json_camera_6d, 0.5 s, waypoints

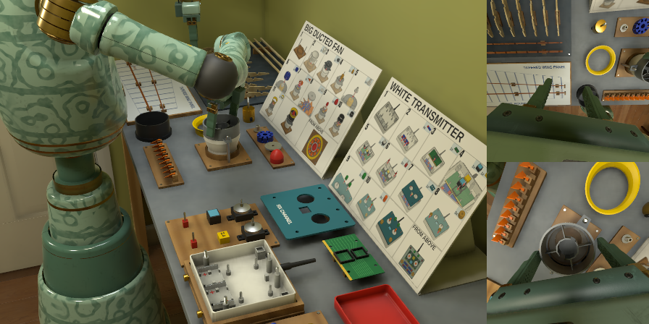R -55 -102 1733, -14 82 56, 47 -45 76, 108. L -141 -346 1909, 4 87 49, 5 49 -87, 59. Base. Camera 859, -3 -87 -49
{"right": {"position": [-0.055, -0.102, 1.733], "rotation": [-0.872, -0.370, 0.320, 0.469, -0.446, 0.762], "gripper": 0.108}, "left": {"position": [-0.141, -0.346, 1.909], "rotation": [0.998, -0.063, 0.027, 0.055, 0.488, -0.871], "gripper": 0.059}, "base": [0.000, 0.000, 0.000]}

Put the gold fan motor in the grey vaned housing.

{"right": {"position": [-0.055, -0.118, 1.718], "rotation": [-0.912, -0.319, 0.259, 0.388, -0.463, 0.797], "gripper": 0.109}, "left": {"position": [-0.120, -0.327, 1.909], "rotation": [0.995, 0.011, -0.102, -0.094, 0.491, -0.866], "gripper": 0.056}, "base": [0.000, 0.000, 0.000]}
